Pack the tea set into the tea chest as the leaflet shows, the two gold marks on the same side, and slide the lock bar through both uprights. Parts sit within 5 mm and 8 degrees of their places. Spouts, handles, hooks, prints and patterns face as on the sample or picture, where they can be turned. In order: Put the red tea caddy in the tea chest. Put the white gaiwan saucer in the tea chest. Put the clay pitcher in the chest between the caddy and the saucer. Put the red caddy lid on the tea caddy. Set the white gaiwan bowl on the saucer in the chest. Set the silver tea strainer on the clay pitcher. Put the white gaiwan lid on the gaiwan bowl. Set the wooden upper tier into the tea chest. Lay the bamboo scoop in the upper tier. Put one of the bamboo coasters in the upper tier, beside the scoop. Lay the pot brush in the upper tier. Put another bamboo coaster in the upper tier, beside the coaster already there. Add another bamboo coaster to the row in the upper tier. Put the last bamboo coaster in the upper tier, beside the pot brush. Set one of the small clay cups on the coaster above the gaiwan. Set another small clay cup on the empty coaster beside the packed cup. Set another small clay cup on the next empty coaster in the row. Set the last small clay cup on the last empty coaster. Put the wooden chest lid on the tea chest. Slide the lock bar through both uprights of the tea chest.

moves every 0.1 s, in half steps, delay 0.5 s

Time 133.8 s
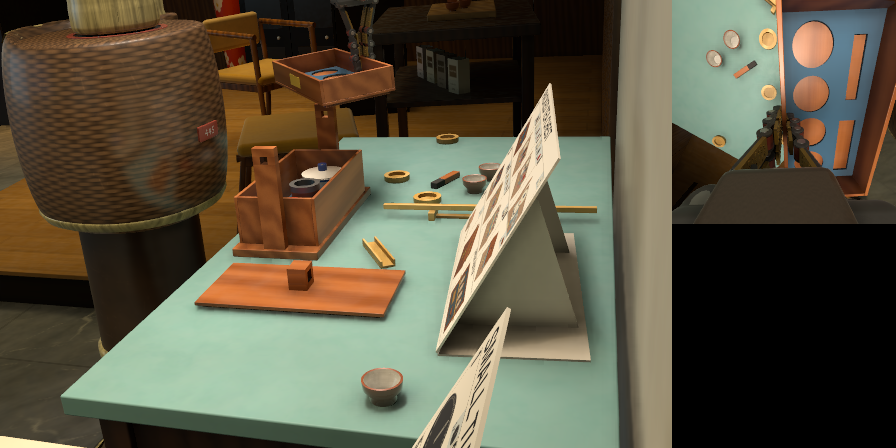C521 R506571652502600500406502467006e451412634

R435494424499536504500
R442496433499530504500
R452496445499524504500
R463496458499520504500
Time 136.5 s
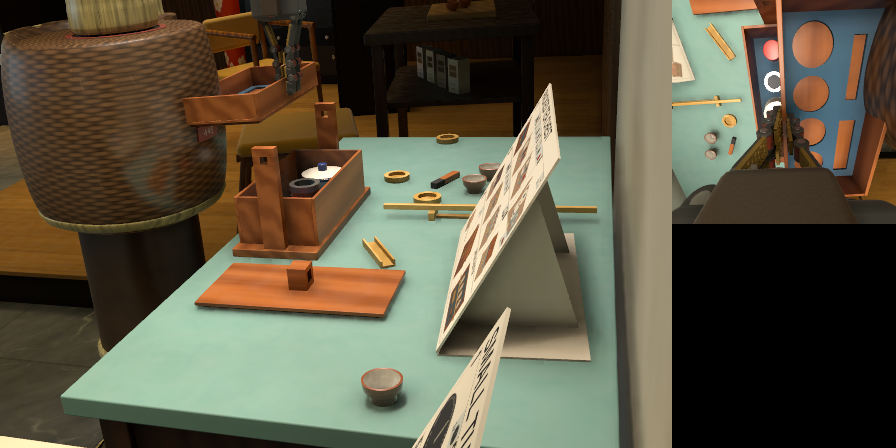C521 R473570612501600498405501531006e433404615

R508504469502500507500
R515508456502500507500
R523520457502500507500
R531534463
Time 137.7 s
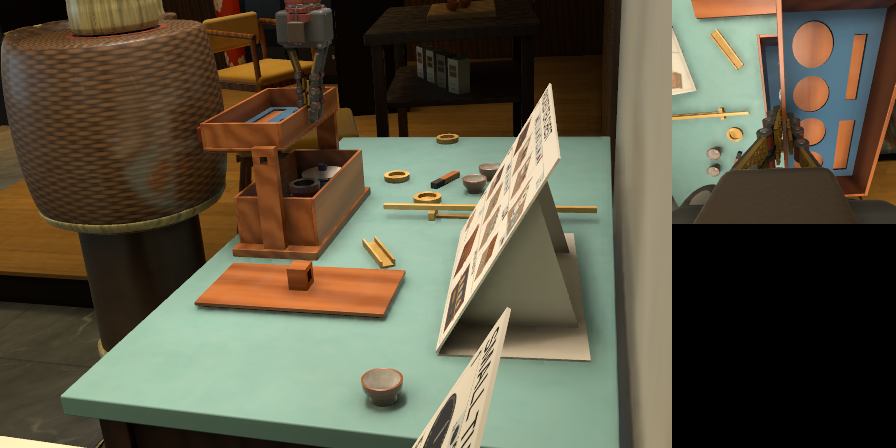C521 R483583601496600499405497530006e450414607

R503530497
R496520499
R496512499
R498508499501500503500
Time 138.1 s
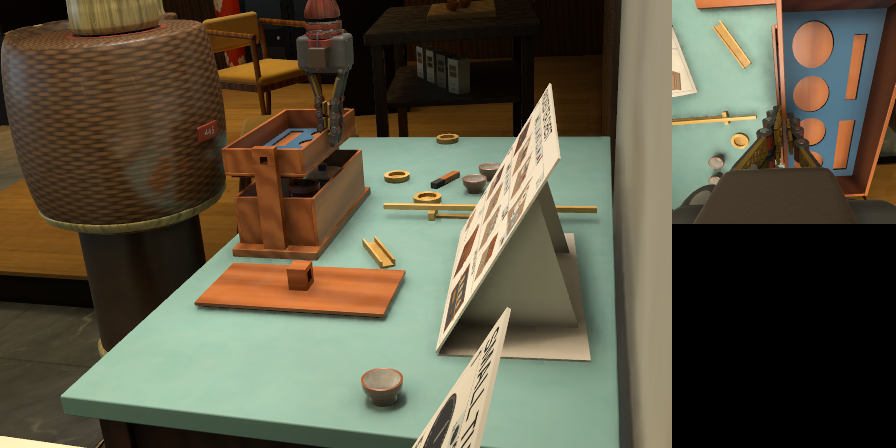C521 R491594598496600499405497530006e461424605

R498504499
Re495508496
hold
hold
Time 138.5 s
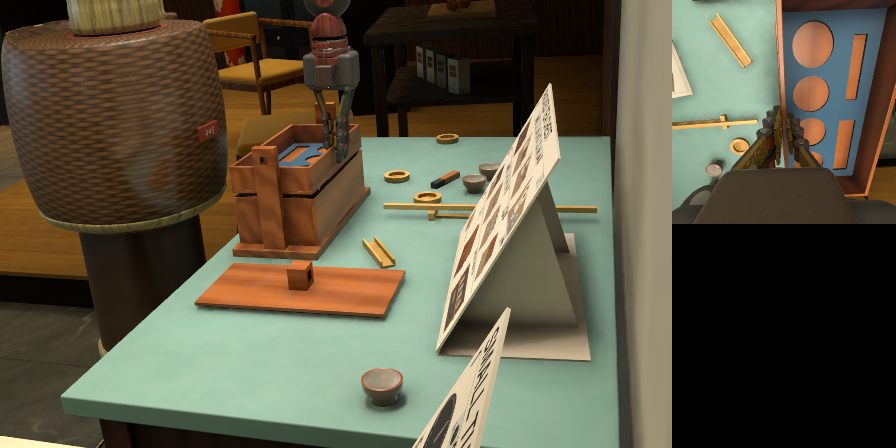C521 R492601598497600499405497530006e466430604

hold
hold
hold
R496500499500500500516
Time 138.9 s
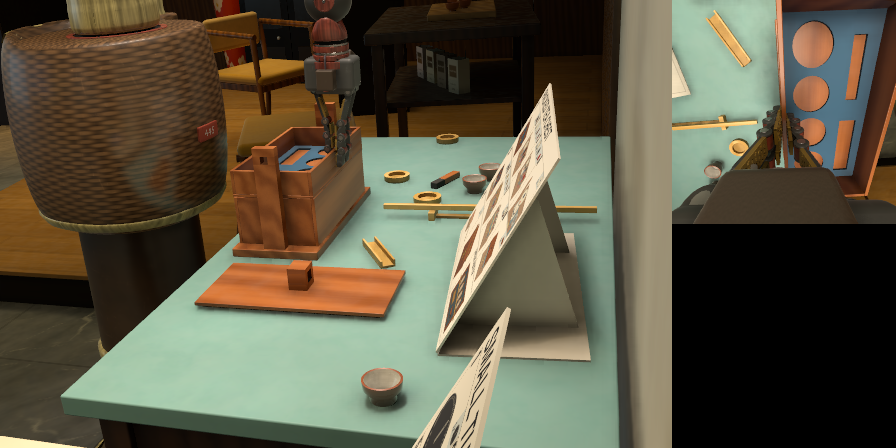C521 R493602598497600500405497530006e467432603

hold
hold
hold
R498498499
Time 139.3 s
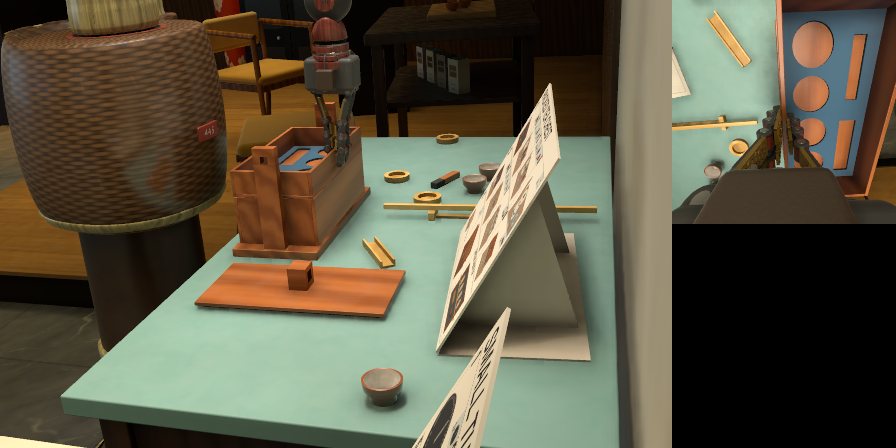C521 R493602598497600500405497530006e466432603

hold
hold
hold
R498492499
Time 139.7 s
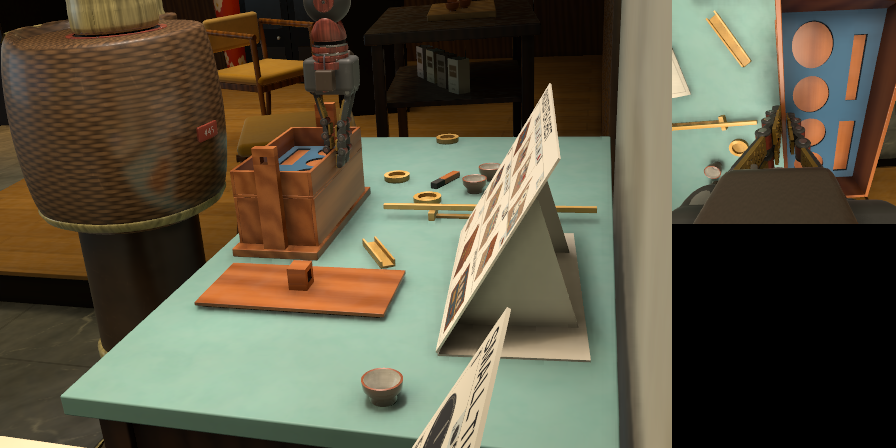C521 R492603598497600500405497530012e466432603

R498484499
R499468497
R497452497500498500500
R501440492500496500500
R504436484500494500500
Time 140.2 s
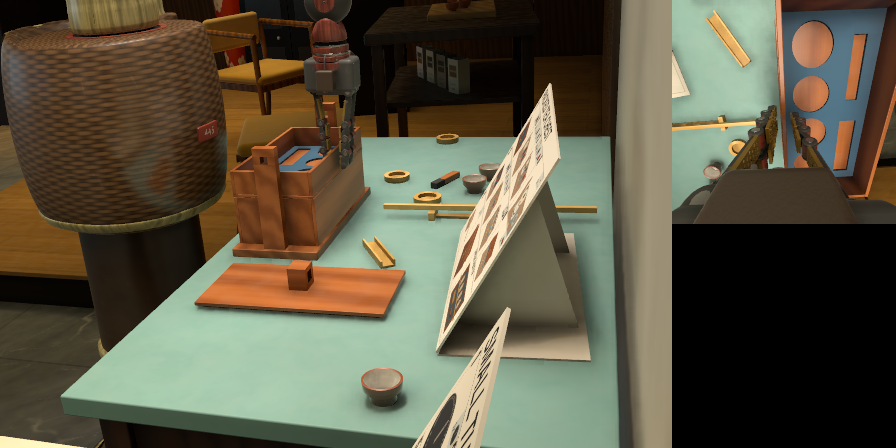C521 R492603598496600500405497530022e467433603

R511444470500490500489
R518464453500484500500
R524494438501478498500
R528526427501474498500
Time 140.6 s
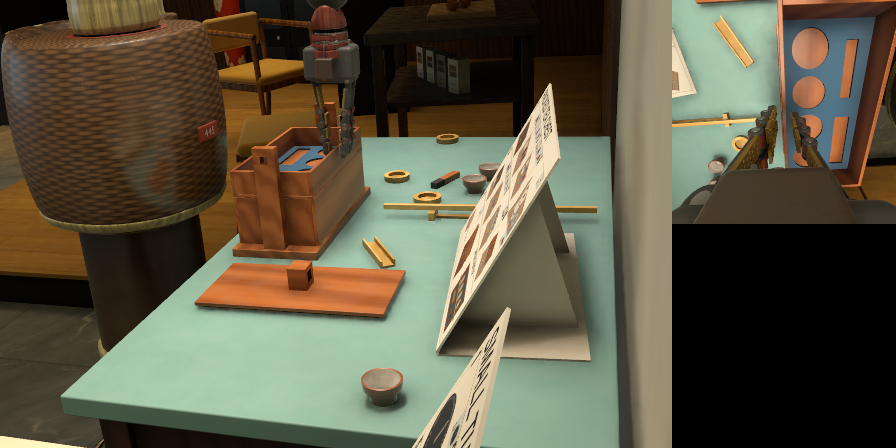C521 R492596598496600500405497530022e464428604

R530550422499472497500
R530566422499472497500
R529572425499472497500
R527576429499472497500
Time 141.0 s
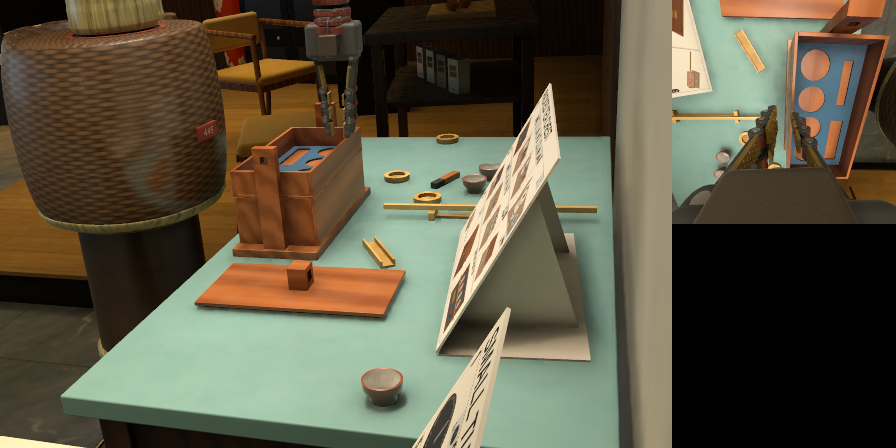C521 R496587591497600500402497521022e458421602

R526572433497474497500
R522568438497478497500
R521556446499480497500
R516546457499484497500
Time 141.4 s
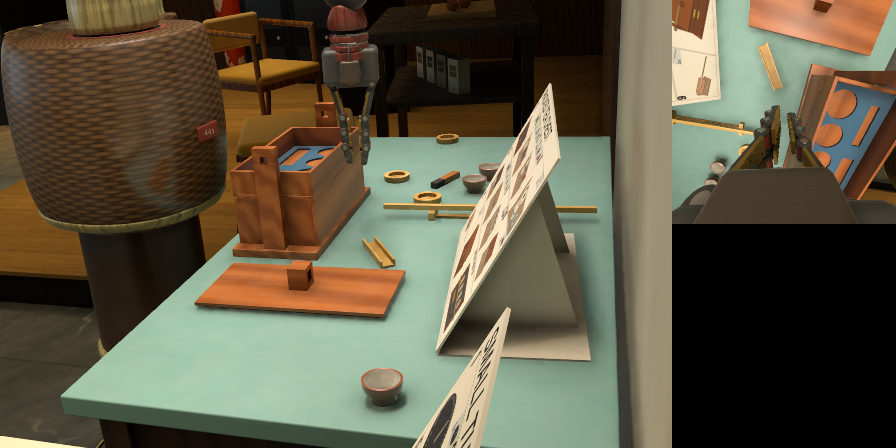C521 R502598575498600501400498502011e465430591

R510532468499488497500
R505520481499492497500
R504508491
hold
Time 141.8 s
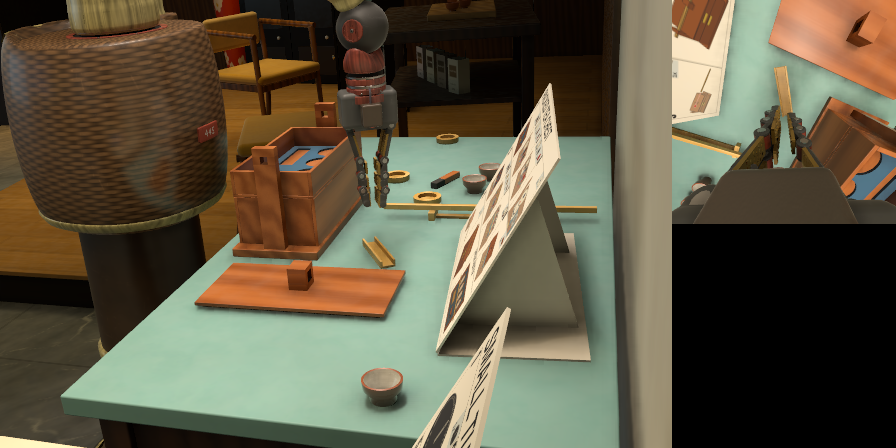C521 R508613562499600500401499485011e472445580

hold
R498496499
hold
hold
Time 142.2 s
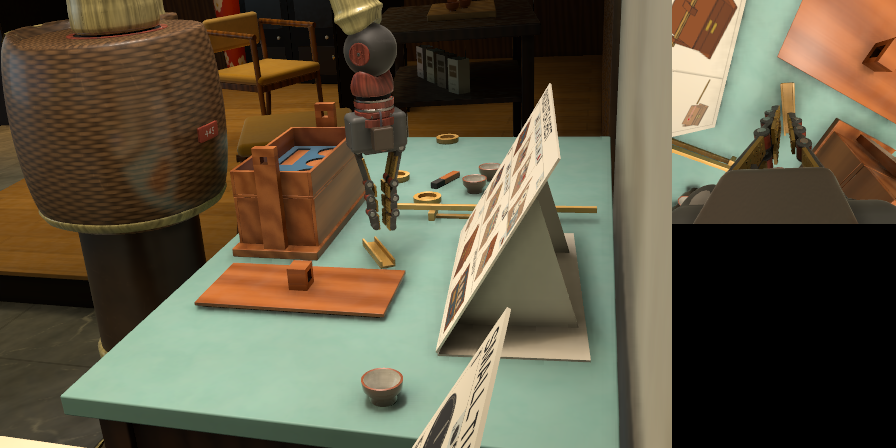C521 R510620556499600500403500477011e475453575

hold
hold
hold
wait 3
R497502501
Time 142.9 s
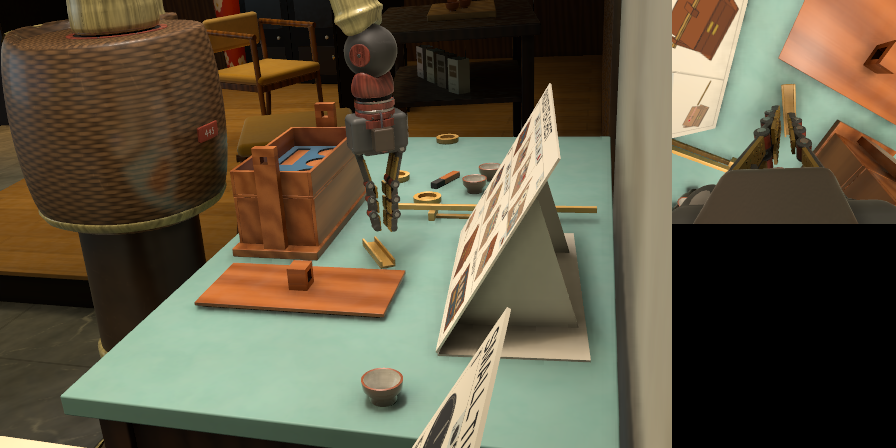C521 R510620556500600500403500477011e475453575

R499512504
R497526507500498500500
R495536507
R495538507
R497532503499498497500
R497522501
R496516500
hold
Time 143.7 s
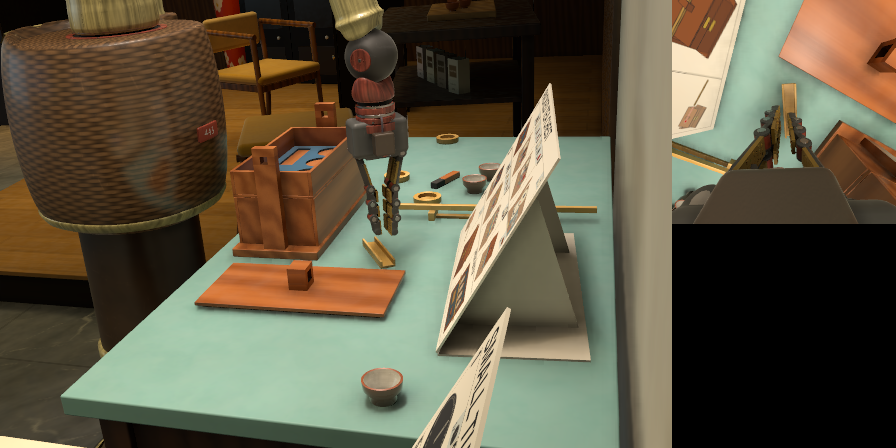C521 R510622557500600500403500477011e476456575

hold
hold
R498498499500500500489
hold
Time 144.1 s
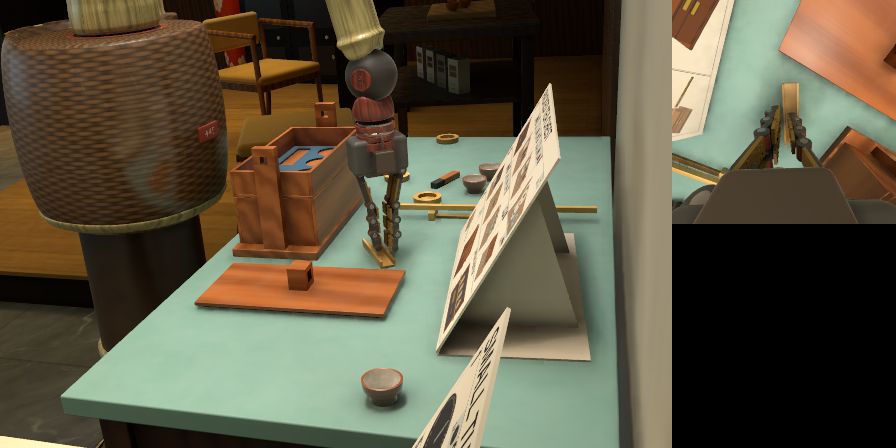C521 R510630558500600500403500475011e478462574

hold
hold
hold
hold
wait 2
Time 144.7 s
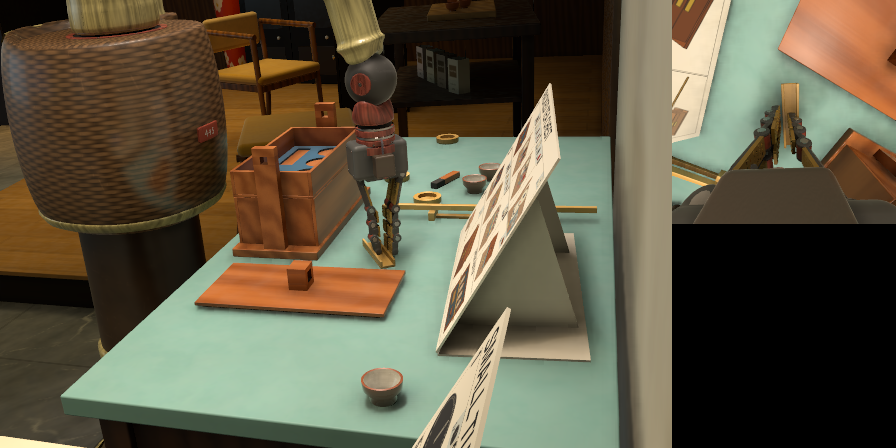C521 R510631557500600499403500475011e478463574

hold
hold
hold
hold
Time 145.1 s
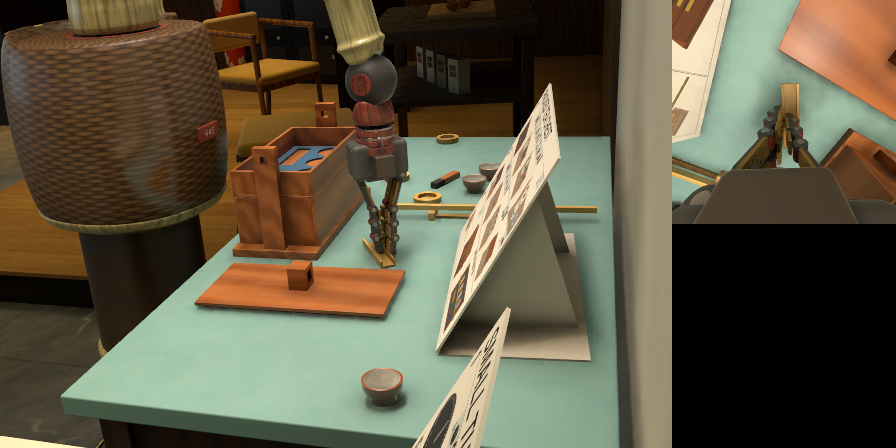C521 R510631557500600499403500475003e478463574

R498488499
R497476501
R497456501
R497442503
R496432505502502501500
R493428508
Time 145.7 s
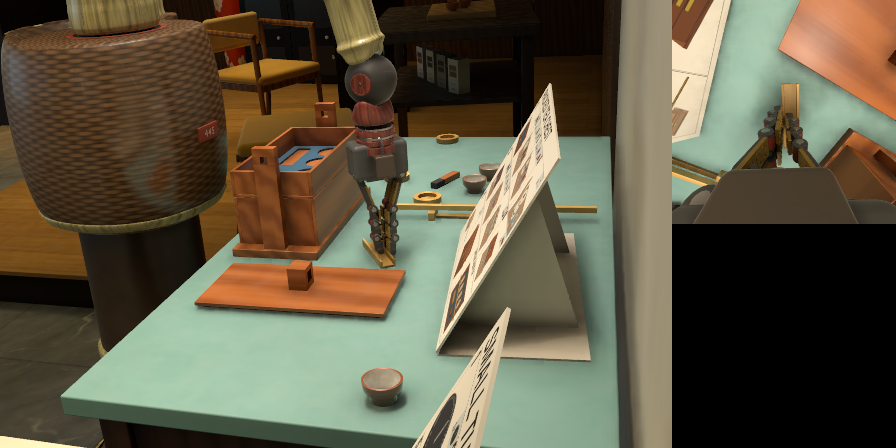C521 R510631557500600499403500475003e478463574

R492428510502504501500
R491428514500504500500
R487430518499504502500
R484432524499506502500
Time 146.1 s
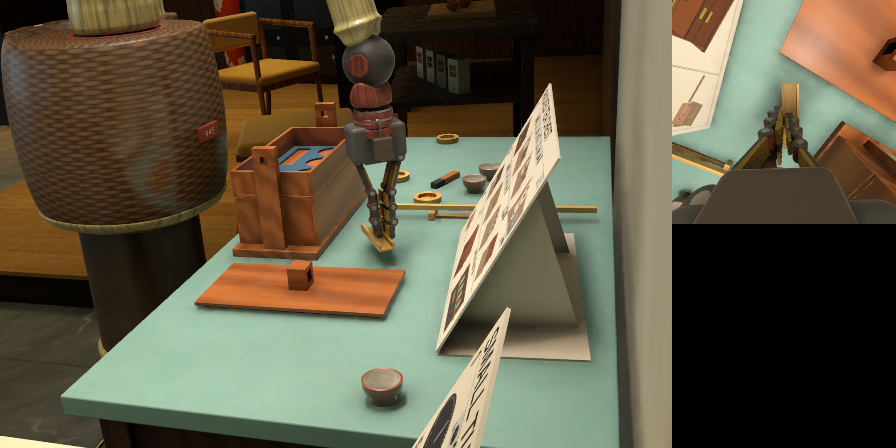C521 R510622558501600499403501475003e476456575

R480436529502508501500
R478440534502508501500
R474446539502510501500
R473450543502512501500
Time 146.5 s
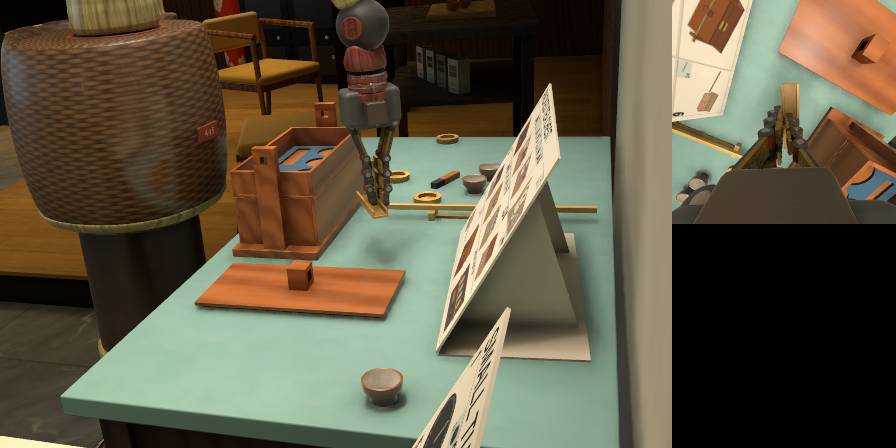C521 R509608560501600500402501478003e471444579

R468454550502512501500
R464458559500514500500
R457464573500518500500
R450470586502520501500
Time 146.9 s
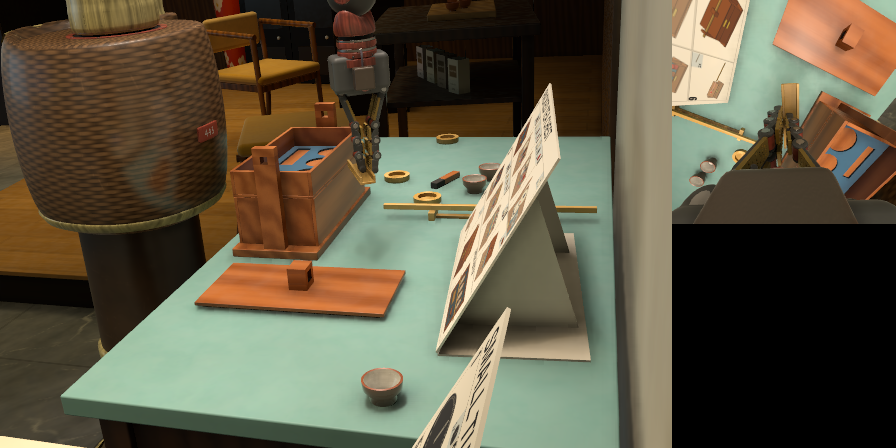C521 R505596567500600499401500483003e465432584

R444478594502522501500
R441486597502524501500
R440496599502526501500
R440502599504526501500
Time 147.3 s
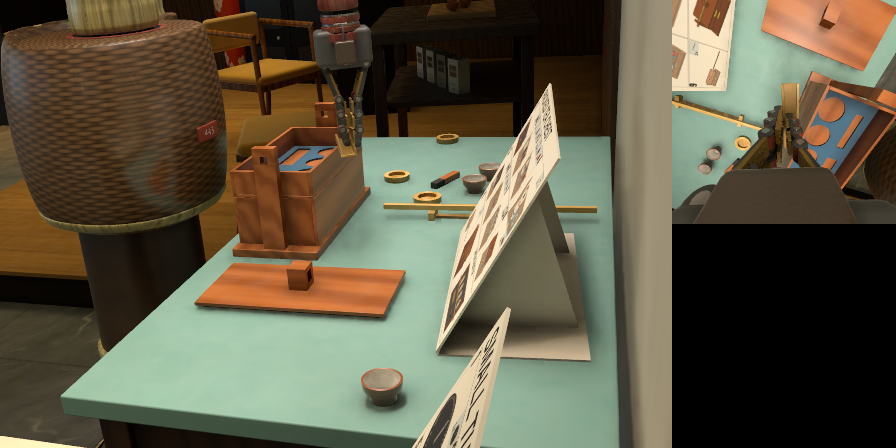C521 R499587578501600499400501493003e459423592

R445508592504524501500
R451512584504520501500
R458512570502516501500
R466510555503514499500
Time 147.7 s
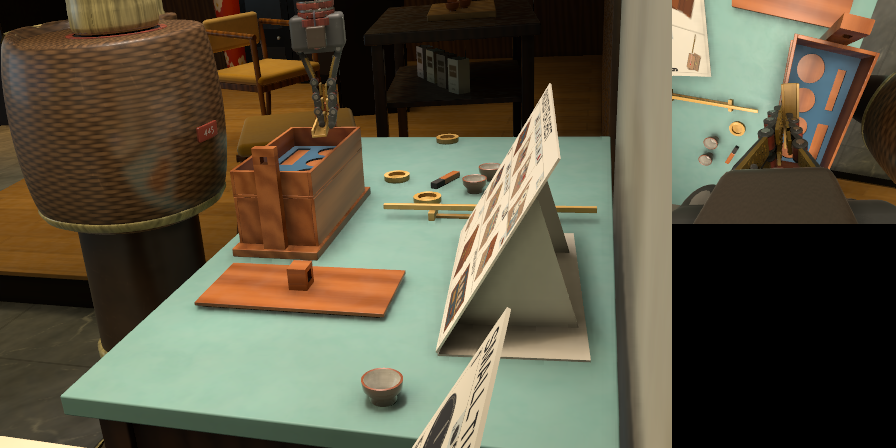C521 R488583597501600498400501509003e452416604

R477506538503510499500
R485504522502506501500
R492500510
hold
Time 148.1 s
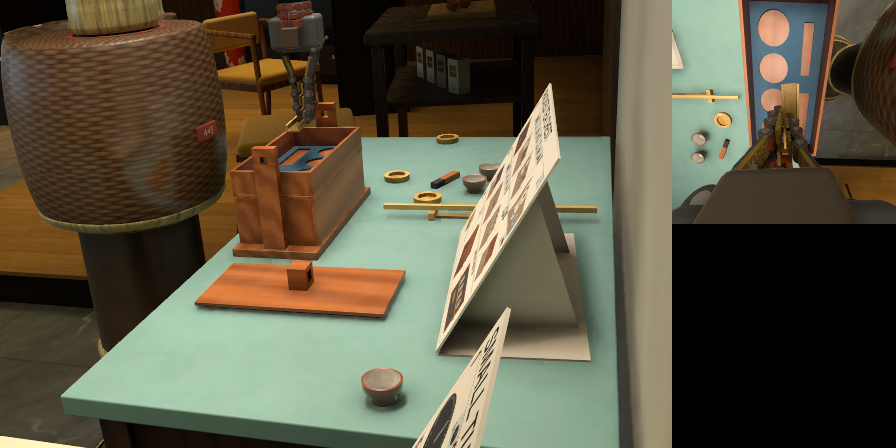C521 R478585615500600499403500524003e450415615

R498498499
R498498499501500498500
hold
hold
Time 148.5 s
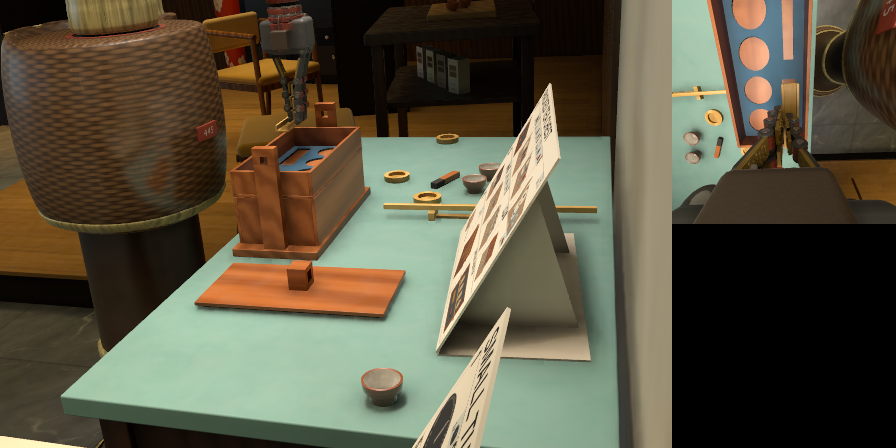C521 R474587622500600499405500530003e449416620

hold
hold
hold
R499504497
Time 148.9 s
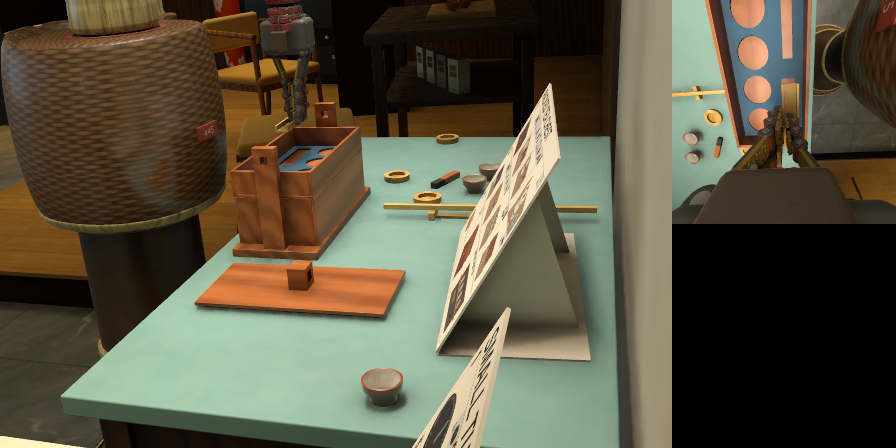C521 R474587623500600500405500530003e450416621

R497514497499500502500
R497532497
R499546497
R499550497
R496546499
R496534499
